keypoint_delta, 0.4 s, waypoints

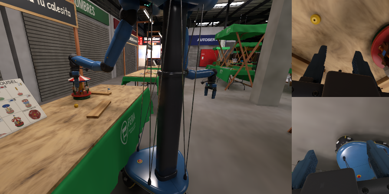R 615 352 1240, 0 100 0, 24 0 -97, 94. L -585 235 1128, -1 100 0, -40 0 92, 50. Base. Camera 1168, 0 28 96, 100 -1 0

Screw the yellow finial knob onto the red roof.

R500500500 L510618416501501499502501500
